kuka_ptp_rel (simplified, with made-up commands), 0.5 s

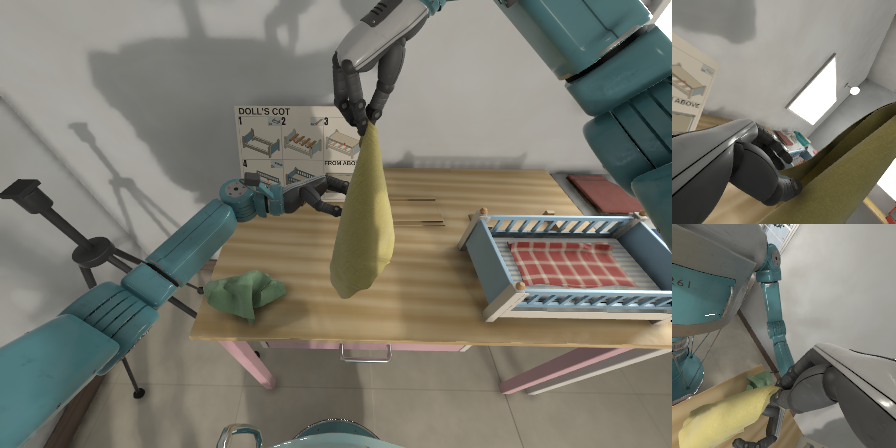R joints 97 16 -58 69 111 -99 -48, 470 -38 1239, 0 0 -100, -34 94 0, 0, tips 16 42 125, 21 51 126, 6 47 125. L joints 46 17 -41 68 120 -56 4, 502 -28 1048, -52 -85 -8, -85 52 1, 24, tips 15 -27 124, 21 -66 125, 4 -67 125. Torso joints 366. Base. Head 0 49. Camera 127 0 1419, 66 0 -75, 0 -100 0

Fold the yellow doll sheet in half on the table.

R: GRIP(0.5)
L: GRIP(7.4)
L: SET_thumb({thumb_x 0.1, thumb_y -8.2, thumb_z 0.9})
L: SET_index({index_x 0.0, index_y 7.9, index_z 0.3})
L: SET_middle({middle_x 0.0, middle_y 9.6, middle_z 0.3})
